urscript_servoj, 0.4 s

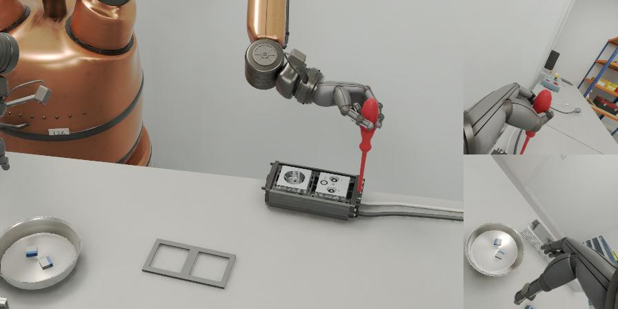R joints -34 57 -3 73 -55 39 67, 595 112 143, 0 0 -100, 100 0 0, 81, tips 13 -10 103, 18 89 104, 3 90 105, -11 90 102. L joints 86 42 59 97 30 -65 16, 427 714 214, 78 56 -28, 58 -82 -1, 0, tips 18 -30 102, 14 -48 103, 6 -38 51, -9 -35 48. Torso joints 20. Camera 1452 640 987, -76 -12 -64, -16 99 0
servoj([-0.5864, 0.9913, -0.0543, 1.2751, -0.9610, 0.6805, 1.1619]) # right
rq_move(0) # right
set_thumb([0.013, -0.010, 0.103]) # right
set_index([0.018, 0.089, 0.104]) # right
set_middle([0.003, 0.090, 0.105]) # right
set_ring([-0.011, 0.090, 0.102]) # right
servoj([1.5067, 0.7313, 1.0308, 1.6858, 0.5155, -1.1273, 0.2782]) # left
rq_move(255) # left
set_thumb([0.018, -0.030, 0.102]) # left
set_index([0.014, -0.048, 0.103]) # left
set_middle([0.006, -0.038, 0.051]) # left
set_ring([-0.009, -0.035, 0.048]) # left
set_torso([0.020])

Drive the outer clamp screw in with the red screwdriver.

servoj([-0.5865, 0.9950, -0.0522, 1.2674, -0.9589, 0.6854, 1.1579]) # right
servoj([1.8395, 0.8461, 1.2421, 1.5978, -0.0664, -0.3370, 0.3925]) # left
set_thumb([0.016, -0.063, 0.082]) # left
set_index([0.021, -0.017, 0.081]) # left
set_middle([0.006, -0.037, 0.052]) # left
set_ring([-0.009, -0.036, 0.047]) # left
